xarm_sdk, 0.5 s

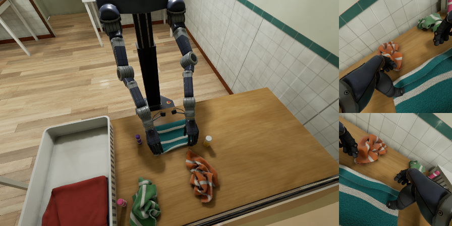R 755 -86 854, 17 17 -97, 99 -1 17, 68, tips 15 6 125, 21 88 125, 4 88 126, -13 88 122, -27 89 109. L 757 91 855, 17 -18 -97, -98 0 -18, 68, tips 15 -5 124, 21 -88 125, 4 -89 125, -12 -88 122, -28 -90 109. Base. Camera 1154 -122 1733, -58 15 -80, 26 96 -1
right.set_servo_cartesian([755.1, -85.9, 854.1, 170.0, -9.7, 91.4])
right.set_gripper_position(599)
right.move_thumb(14.9, 5.6, 124.6)
right.move_index(21.3, 88.2, 125.4)
right.move_middle(3.8, 88.2, 125.5)
right.move_ring(-12.5, 88.4, 121.5)
right.move_little(-27.0, 89.2, 109.1)
left.set_servo_cartesian([757.3, 91.3, 854.9, -169.7, -9.9, -91.9])
left.set_gripper_position(601)
left.move_thumb(14.8, -5.5, 124.1)
left.move_index(21.0, -88.1, 125.3)
left.move_middle(3.7, -88.6, 124.9)
left.move_ring(-12.4, -88.2, 121.6)
left.move_little(-27.7, -89.6, 109.1)
base.move(0.0, 0.0, 0.0)

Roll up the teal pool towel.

right.set_servo_cartesian([729.6, -85.5, 875.4, 171.8, -9.9, 91.1])
right.move_thumb(14.7, 5.1, 124.2)
right.move_index(21.3, 88.0, 125.4)
right.move_middle(3.8, 88.2, 125.6)
right.move_ring(-12.4, 88.3, 121.1)
right.move_little(-27.3, 90.9, 108.6)
left.set_servo_cartesian([729.4, 86.6, 875.8, -172.2, -9.8, -91.5])
left.set_gripper_position(602)
left.move_thumb(15.3, -4.7, 124.3)
left.move_index(21.4, -87.9, 125.0)
left.move_ring(-12.7, -87.7, 122.1)
left.move_little(-27.7, -90.2, 109.2)
